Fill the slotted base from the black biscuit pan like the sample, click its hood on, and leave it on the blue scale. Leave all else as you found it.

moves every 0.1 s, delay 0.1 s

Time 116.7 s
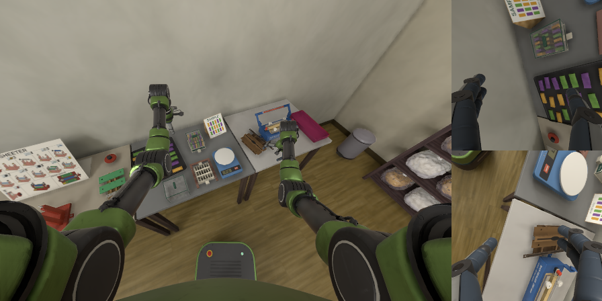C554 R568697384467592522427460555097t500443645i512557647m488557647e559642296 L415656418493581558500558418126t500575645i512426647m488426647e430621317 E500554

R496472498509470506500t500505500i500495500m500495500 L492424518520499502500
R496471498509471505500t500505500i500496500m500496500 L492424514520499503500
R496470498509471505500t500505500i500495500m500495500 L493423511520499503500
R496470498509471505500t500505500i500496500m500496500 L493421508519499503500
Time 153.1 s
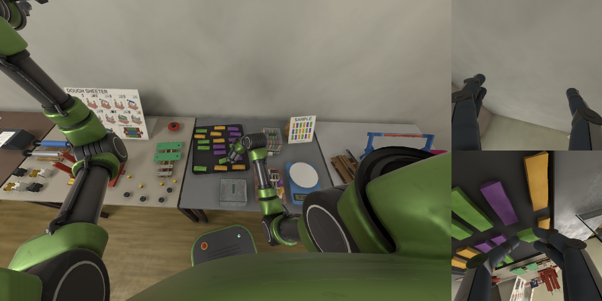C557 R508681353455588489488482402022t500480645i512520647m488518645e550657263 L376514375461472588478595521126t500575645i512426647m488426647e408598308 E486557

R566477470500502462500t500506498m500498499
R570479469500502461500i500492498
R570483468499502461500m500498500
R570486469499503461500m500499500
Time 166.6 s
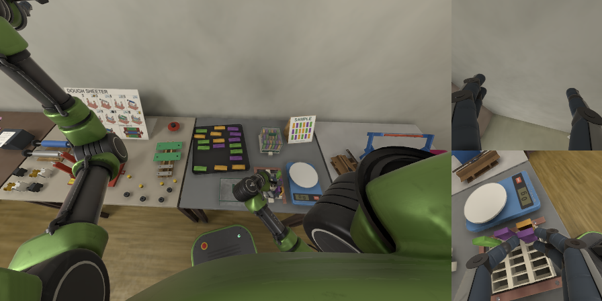C557 R563674310567574496475517405022t500480646i512521647m488517646e577647230 L378511376461472587478595521126t500575645i512426647m488426647e410594309 E486557

Rt500497500i500503500m500504500
Rt500497500
Ri500501500
Rm500502501
R500499499t500499500m500502501
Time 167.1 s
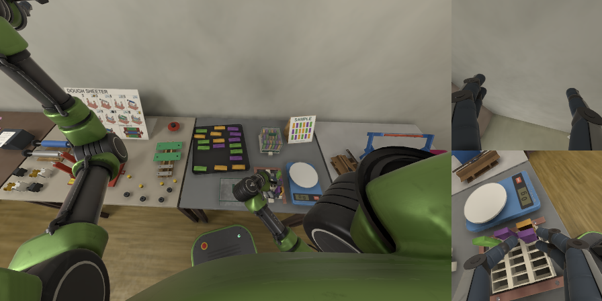C557 R563674310567574496475517405029t500476646i512523647m488521646e577647230 L378511376461472587478595521126t500575645i512426647m488426647e410594309 E486557

R497496498
R493491499
R487485506500500504500m500501500
R481480516500499509500
R471482529500499518500
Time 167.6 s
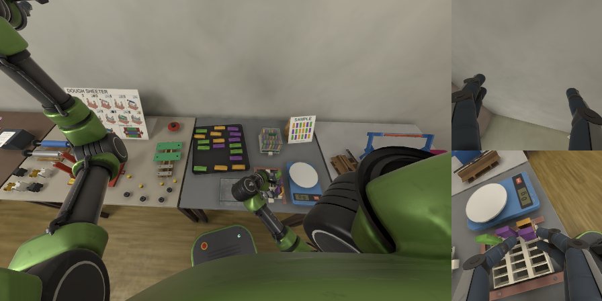C557 R561671310566575496475517405031t500475646i512523647m488523647e576648232 L378511376461472587478595521126t500575645i512426647m488426647e410594309 E486557

R461486540500499525500
R452492549500498529500
R446495554499498530500
R444498557500498529500
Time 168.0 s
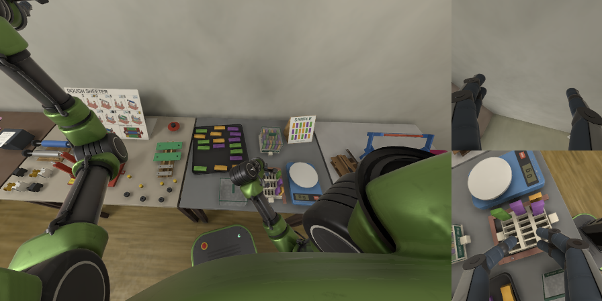C557 R549667322547588496473510404031t500475646i512523647m488523647e565652243 L378511376461472587478595521126t500575645i512426647m488426647e410594310 E486557

R443499558500498528500
R443501558500498527500
R443503557500498526500
R443504557500498526500
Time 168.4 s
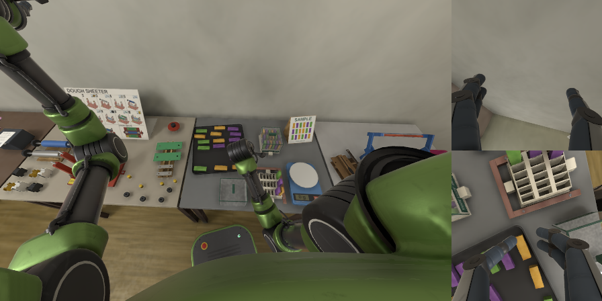C557 R527671339516599495473500404031t500475646i512523647m488523647e550658259 L376514375461472588478595521126t500575645i512426647m488426647e408598308 E486557

R442506557500498526500
R443507557500499526500
R443509556500499527500
R443510556500499528500
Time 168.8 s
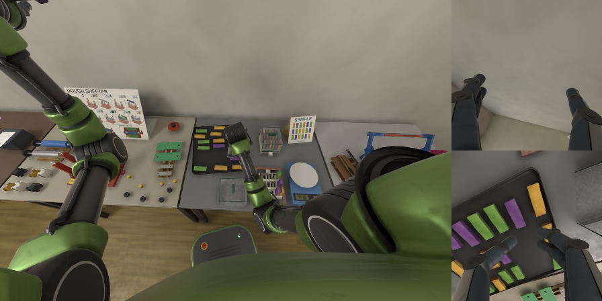C557 R507672359488599494476491403031t500475646i512523647m488523647e542655275 L376514375461472588478595521126t500575645i512426647m488426647e408598308 E486557

R443512556500499530500
R446514554500499531500
R450516550500498532500
R460517540500499530500
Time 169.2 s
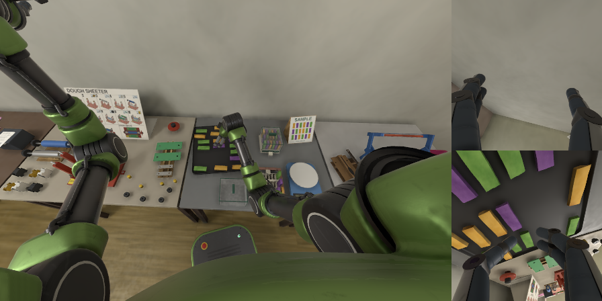C557 R487676377457590493482484403031t500475646i512523647m488523647e538651288 L376514375461472588478595521126t500575645i512426647m488426647e408598308 E486557

R470517530500499527500
R482515518500500521500
R489513510500500515500
R495509504
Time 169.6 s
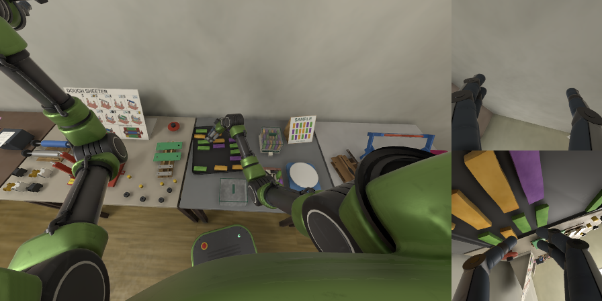C557 R475680389431572491490478403031t500475646i512523647m488523647e538647295 L376514375461472588478595521126t500575645i512426647m488426647e408598308 E486557

R498505501501500504500
hold
hold
hold
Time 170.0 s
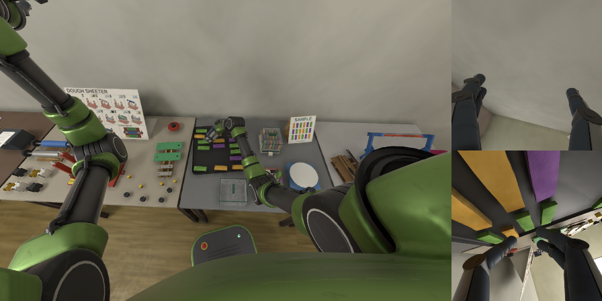C557 R473683391426567491492478403031t500475646i512523647m488523647e539647296 L376514375461472588478595521126t500575645i512426647m488426647e408598308 E486557

hold
R501503499500501500500
R501506498
R501512498
R501516498
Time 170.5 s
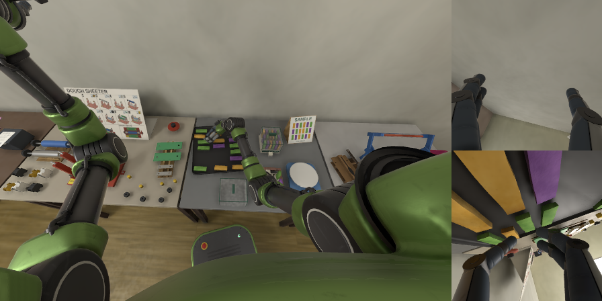C557 R473684391426567492491478403031t500475646i512523647m488523647e539647295 L376514375461472588478595521126t500575645i512426647m488426647e408598308 E486557

R501517498
R501515499500501500500t500505500i500495500m500496500
R501511499m500495500
R501507499t500505500i500495500m500495500
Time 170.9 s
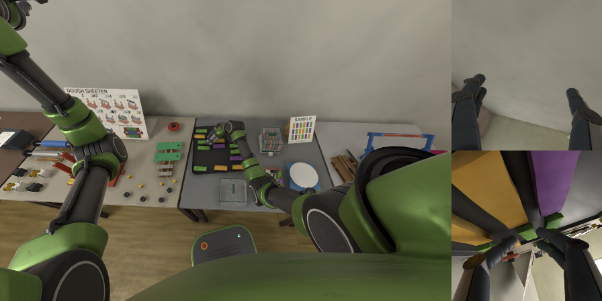C557 R474689390426567492491478403029t500476646i512522647m488523647e539648295 L376514375461472588478595521126t500575645i512426647m488426647e408598308 E486557

Rt500501499i500498499m500500499
Rt500504498i500496498m500498499
Rt500507498i500493498m500497499
Rt500506498
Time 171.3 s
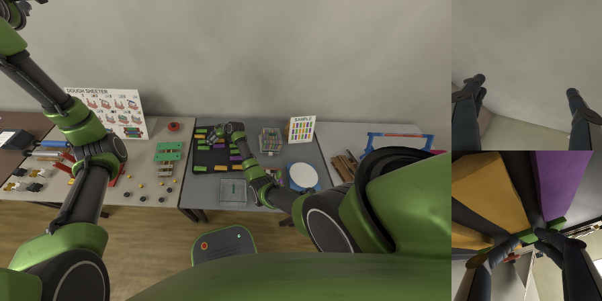C557 R474690391426567493490479403023t500480645i512520647m488519646e539648295 L376514375461472588478595521126t500575645i512426647m488426647e408598308 E486557

Ri500493498m500497499
Rt500505499i500492498
R500499498
R500494499m500499500
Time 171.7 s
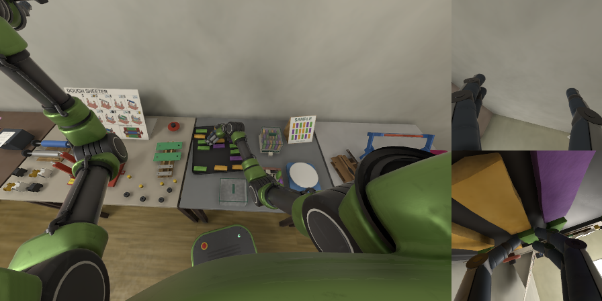C557 R474691391426567493490478403019t500482645i512521647m488516645e539648295 L376514375461472588478595521126t500575645i512426647m488426647e408598308 E486557

R502488496500500499500
R508480492500500496500t500504499
R518476484500500490500t500502500i500494499m500502501
R529476474499500482500t500501500m500503501
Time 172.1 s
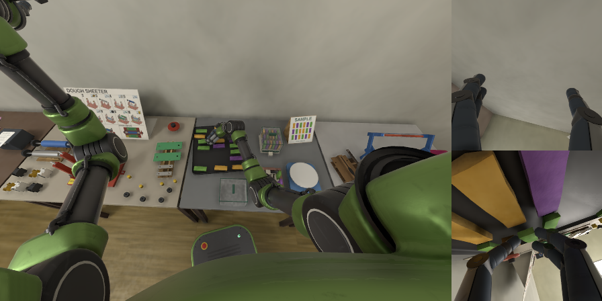C557 R475687389428569492490478403019t500481645i512521647m488515645e539648294 L376514375461472588478595521126t500575645i512426647m488426647e408598308 E486557

R539477464499500475500t500502499i500494498m500502500
R548477456499500471500t500504499i500494498
R555479451499501469500i500493498m500499500
R559480448499501469500t500506498m500498500
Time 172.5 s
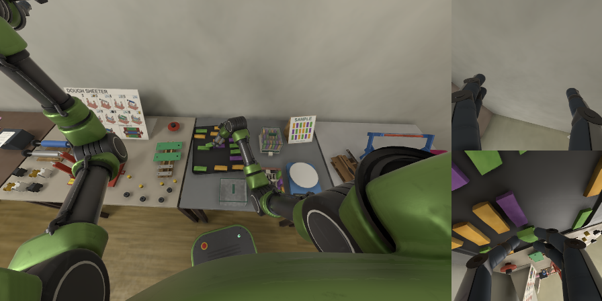C557 R488680378449586492484482403021t500480645i512520647m488517645e541651287 L376514375461472588478595521126t500575645i512426647m488426647e408598308 E486557

R560482447499501470500i500492498
R561484447499500472500t500506498
R561486447498500473500t500506498i500491497m500498499
R561488447498500473500
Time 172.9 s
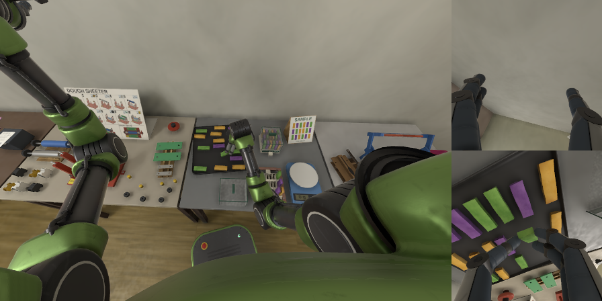C557 R509674361480598493477488403019t500481645i512520647m488515645e543655276 L376514375461472588478595521126t500575645i512426647m488426647e408598308 E486557

R561489447498500473500
R562490447498501472500
R562491447499501471500
R562492448499501470500
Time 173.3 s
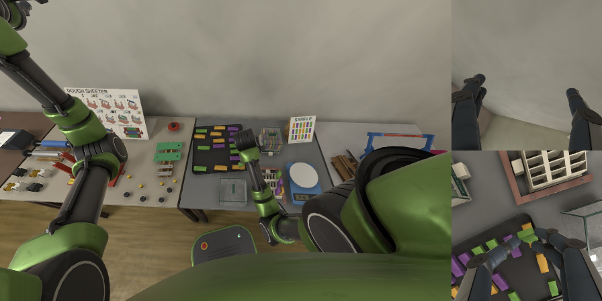C557 R529671344510599491474494404019t500481645i512520647m488514645e548657264 L376514375461472588478595521126t500575645i512426647m488426647e408598308 E486557

R561494449499500469500
R558497453498500468500
R551500460498500468500
R541502469499501471500
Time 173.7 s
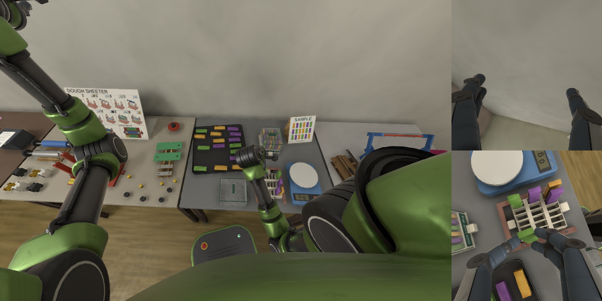C557 R552665330543590491473503404019t500481645i512520647m488514645e558654250 L378511376461472587478595521126t500575645i512426647m488426647e410594309 E486557

R531504478499500477500
R522505486499500483500t500505499m500501501
R514505492499500489500t500502500i500493498m500502501
R507503496i500494498m500503501
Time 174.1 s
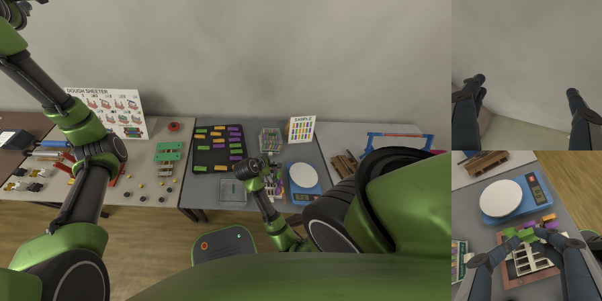C557 R562666323564576490475509404019t500481645i512520647m488515645e564652241 L378511376461472587478595521126t500575645i512426647m488426647e410594309 E486557

hold
hold
R501500499
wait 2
R500501499
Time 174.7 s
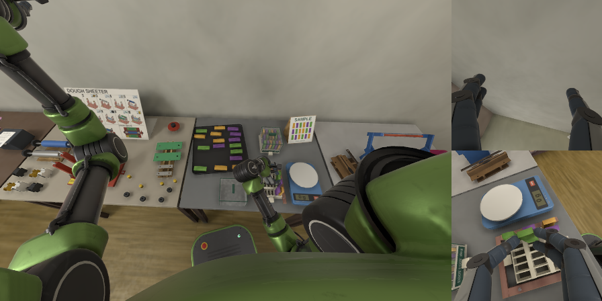C557 R564667322567574490475509404021t500480646i512520647m488517646e565652240 L378511376461472587478595521126t500575645i512426647m488426647e410594309 E486557

hold
R500503500
R501504500
R501506499501500500500
R501506498
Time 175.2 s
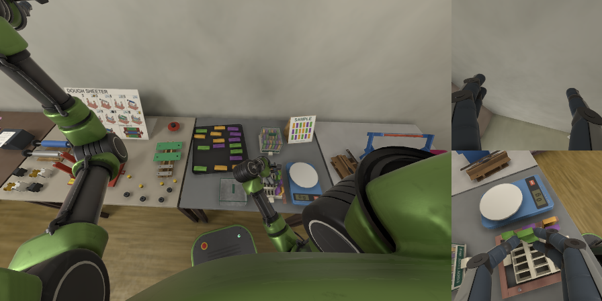C557 R564668322567574490475509404021t500480646i512520647m488517646e565652239 L378511376461472587478595521126t500575645i512426647m488426647e410594309 E486557

R500506498502500500500
R500506498503500500500
R500506498503500500500
R501506497503500500500
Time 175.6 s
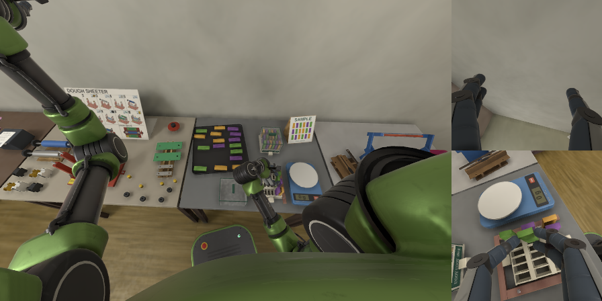C557 R564670322567574491475511404021t500480646i512520647m488517646e566651238 L378511376461472587478595521126t500575645i512426647m488426647e410594309 E486557

R501506496503500500500t500504499i500495499
R501507496504500500500t500505498m500499500
R501507497
R500506498503500500500t500503499m500500501
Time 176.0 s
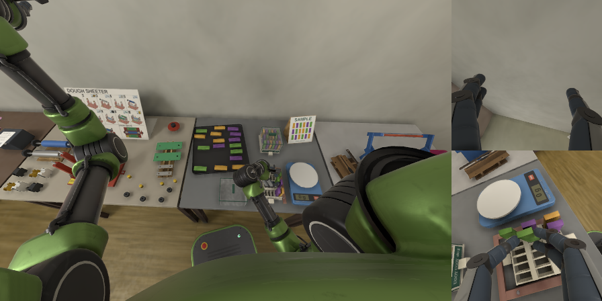C557 R564672321567574494475515404021t500480646i512520647m488517646e567651236 L378511376461472587478595521126t500575645i512426647m488426647e410594309 E486557

R500505498m500501500
hold
hold
hold
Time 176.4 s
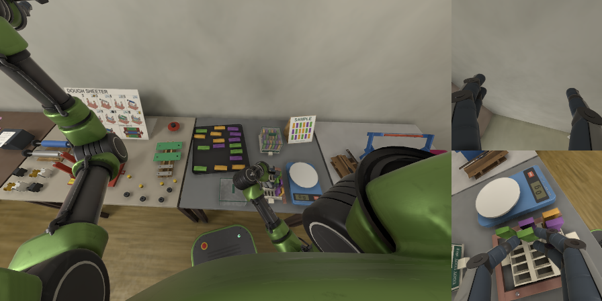C557 R564674321567574495475517405021t500480645i512520647m488517646e568650235 L378511376461472587478595521126t500575645i512426647m488426647e410594309 E486557

hold
Rt500501500i500497499
Rt500501500i500499500
Rt500499500i500502500m500502500
Rt500497500i500503500m500503500
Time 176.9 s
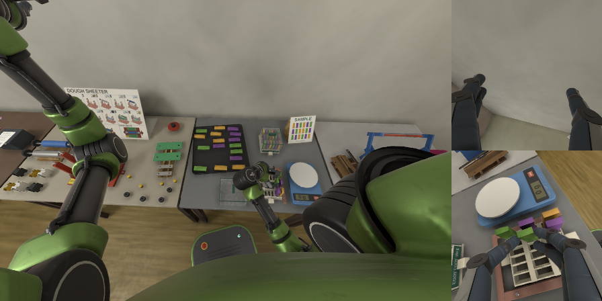C557 R564674321567574495475517405022t500480646i512521647m488517646e569650235 L378511376461472587478595521126t500575645i512426647m488426647e410594309 E486557

Rt500496500i500503500m500504500
hold
Rm500503501
hold
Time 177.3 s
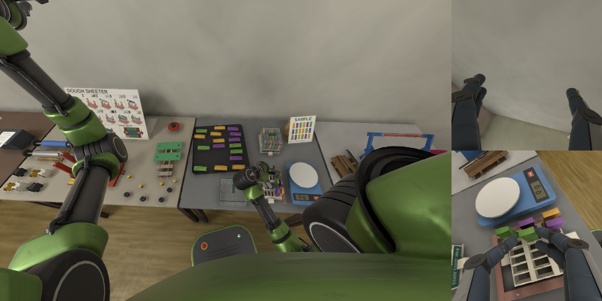C557 R564674321567574495475517405029t500476646i512524647m488521646e568650235 L378511376461472587478595521126t500575645i512426647m488426647e410594309 E486557

R499498499
R495495499i500499499m500501500
R493489500500500503500m500501500
R494484502501500509500
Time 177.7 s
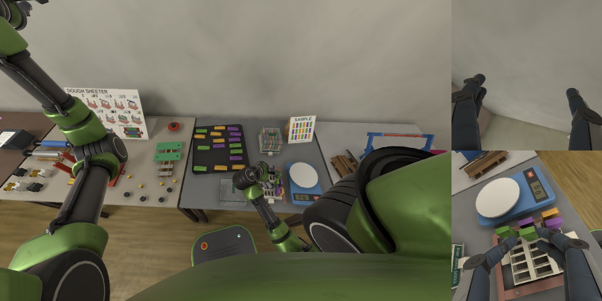C557 R563673321567574495475517405030t500476646i512524647m488523646e568650236 L378511376461472587478595521126t500575645i512426647m488426647e410594309 E486557

R494482507500500517500
R491484513500499525500
R484487521500499531500
R478491529501499535500
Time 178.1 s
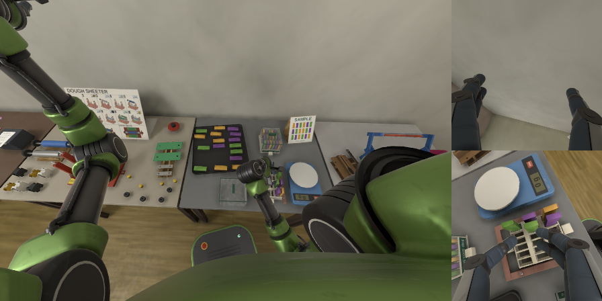C557 R560668324551586495472511405030t500476646i512523646m488523646e565651237 L378511376461472587478595521126t500575645i512426647m488426647e410594309 E486557

R472495536501499537500
R468498541501498538500
R465502544501498538500
R464506546501498538500
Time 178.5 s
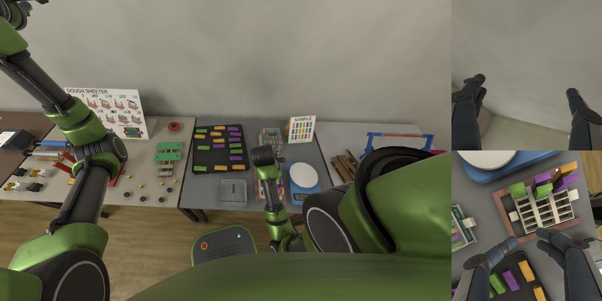C557 R549667336511599496471499404030t500476646i512523646m488523646e557653246 L378511376461472587478595521126t500575645i512426647m488426647e410594309 E486557

R464510546501499539500
R464513544501499539500
R467516540501499538500
R471517536501499537500
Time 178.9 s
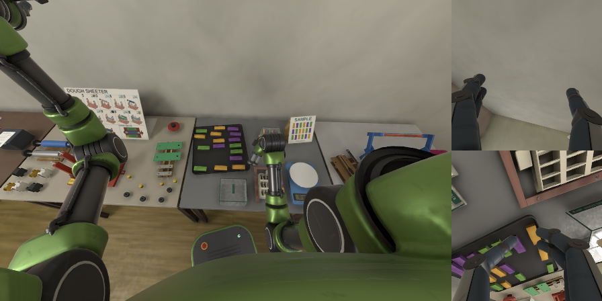C557 R534674349468595496475488404030t500476646i512523646m488523646e551658256 L376514375461472588478595521126t500575645i512426647m488426647e408598308 E486557

R477518529501499535500
R483517521501500531500
R489516513501500524500
R494514507501500517500
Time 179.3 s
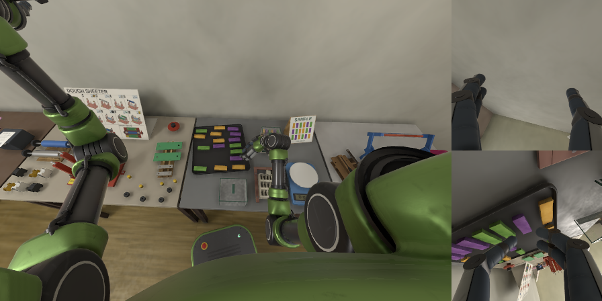C557 R525680359435576496483480404030t500476646i512523646m488523646e552657261 L376514375461472588478595521126t500575645i512426647m488426647e408598308 E486557

R497510503500500511500
R498506501
hold
hold
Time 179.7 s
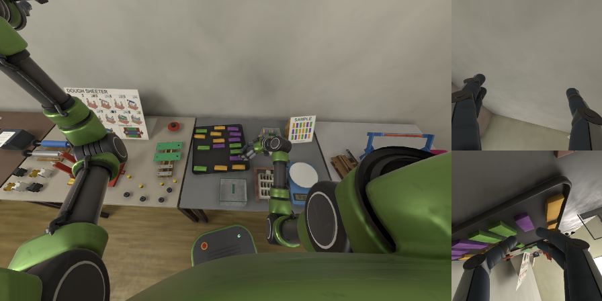C557 R524683360426567496485478404030t500476646i512523646m488523646e552657261 L376514375461472588478595521126t500575645i512426647m488426647e408598308 E486557

hold
R500503499501500500500
R500507499
R500513499
R500517499500499500500
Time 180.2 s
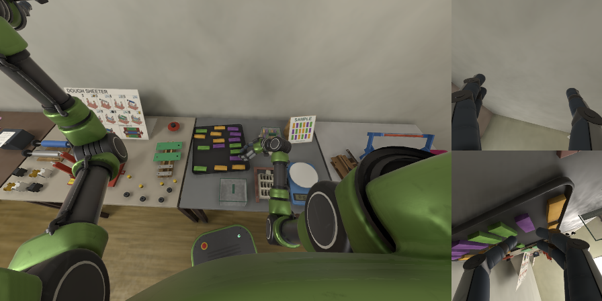C557 R524684360426567496485478403030t500476646i512523646m488523646e552658261 L376514375461472588478595521126t500575645i512426647m488426647e408598308 E486557

R500517499
R500515499t500505500i500496500m500496500
R500510499t500506500m500495500
R500507499i500496500m500495500
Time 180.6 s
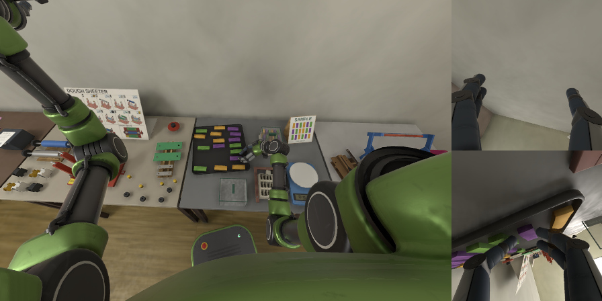C557 R524689360426567495486478403029t500477646i512522646m488522647e552658260 L376514375461472588478595521126t500575645i512426647m488426647e408598308 E486557

Rt500502499i500499500m500499500
R500503498500500500500t500504498i500496499m500499499
Rt500506497i500493498m500497498
hold
